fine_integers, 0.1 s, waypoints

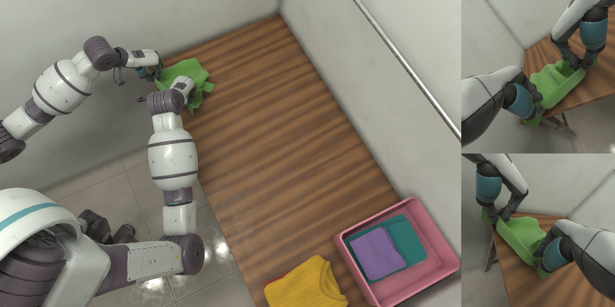R 632 -59 61, 5 2 -100, 99 16 5, 0, tips 20 46 154, 28 67 156, 5 66 155. L 660 98 61, 5 -2 -100, -90 44 -5, 0, tips 22 -46 154, 32 -65 156, 6 -63 154. Base. Camera 208 -502 1148, 28 17 -94, 50 -87 0
63193,-5881,6082,20162,23683,713,0,1972,4625,15411,2827,6663,15591,472,6565,15485,66036,9811,6107,-16500,26374,-692,0,2194,-4580,15374,3190,-6472,15562,622,-6304,15449,0,0,0

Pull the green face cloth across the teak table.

65299,-7271,11365,19859,24072,615,0,2559,8170,13916,2878,4141,14510,628,5445,14914,67528,8797,11408,-16848,25787,-1338,0,2553,-7993,13904,2802,-4074,14480,634,-5337,14879,-5,-6,-2
